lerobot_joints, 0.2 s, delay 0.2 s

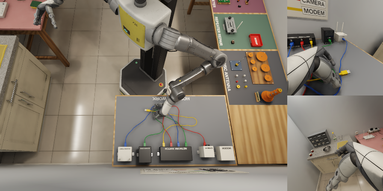R joints -35 109 60 134 -113 70 -40, 491 -337 436, 65 42 -63, 48 -87 -8, 104, tips 9 -10 133, 25 112 135, 7 113 135, -11 113 131. L joints -48 46 -2 133 10 -26 84, 324 412 35, 38 -52 -77, -81 -59 0, 15, tips 16 -29 122, 18 -73 124, 7 -47 80, -11 -43 71. Torso joints 732. Base. Camera 614 568 1277, -25 -22 -94, -71 71 2
{"right_j1.pos": -35.5, "right_j2.pos": 108.9, "right_j3.pos": 60.0, "right_j4.pos": 134.3, "right_j5.pos": -112.5, "right_j6.pos": 69.8, "right_j7.pos": -40.2, "right_grip.pos": 100, "right_thumb_x.pos": 8.8, "right_thumb_y.pos": -9.9, "right_thumb_z.pos": 133.1, "right_index_x.pos": 24.9, "right_index_y.pos": 112.2, "right_index_z.pos": 134.9, "right_middle_x.pos": 6.5, "right_middle_y.pos": 112.7, "right_middle_z.pos": 135.3, "right_ring_x.pos": -11.4, "right_ring_y.pos": 113.1, "right_ring_z.pos": 131.3, "left_j1.pos": -48.3, "left_j2.pos": 46.0, "left_j3.pos": -1.9, "left_j4.pos": 132.9, "left_j5.pos": 10.0, "left_j6.pos": -25.8, "left_j7.pos": 84.0, "left_grip.pos": 15, "left_thumb_x.pos": 16.1, "left_thumb_y.pos": -28.6, "left_thumb_z.pos": 122.2, "left_index_x.pos": 17.5, "left_index_y.pos": -72.7, "left_index_z.pos": 123.6, "left_middle_x.pos": 7.1, "left_middle_y.pos": -47.3, "left_middle_z.pos": 80.2, "left_ring_x.pos": -11.0, "left_ring_y.pos": -43.5, "left_ring_z.pos": 71.4, "t1.pos": 731.9, "forward.pos": 0.0, "left.pos": 0.0, "turn_left.pos": 0.0}

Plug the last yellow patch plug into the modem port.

{"right_j1.pos": -35.5, "right_j2.pos": 108.9, "right_j3.pos": 60.0, "right_j4.pos": 134.4, "right_j5.pos": -112.5, "right_j6.pos": 69.8, "right_j7.pos": -40.2, "right_grip.pos": 100, "right_thumb_x.pos": 8.8, "right_thumb_y.pos": -9.9, "right_thumb_z.pos": 133.1, "right_index_x.pos": 24.9, "right_index_y.pos": 112.2, "right_index_z.pos": 134.9, "right_middle_x.pos": 6.5, "right_middle_y.pos": 112.7, "right_middle_z.pos": 135.4, "right_ring_x.pos": -11.4, "right_ring_y.pos": 113.1, "right_ring_z.pos": 131.4, "left_j1.pos": -42.5, "left_j2.pos": 41.5, "left_j3.pos": -7.3, "left_j4.pos": 131.9, "left_j5.pos": 6.4, "left_j6.pos": -30.0, "left_j7.pos": 82.5, "left_grip.pos": 15, "left_thumb_x.pos": 15.8, "left_thumb_y.pos": -28.2, "left_thumb_z.pos": 122.3, "left_index_x.pos": 17.4, "left_index_y.pos": -72.3, "left_index_z.pos": 123.5, "left_middle_x.pos": 7.1, "left_middle_y.pos": -47.3, "left_middle_z.pos": 80.3, "left_ring_x.pos": -11.0, "left_ring_y.pos": -43.0, "left_ring_z.pos": 70.6, "t1.pos": 731.9, "forward.pos": 0.0, "left.pos": 0.0, "turn_left.pos": 0.0}
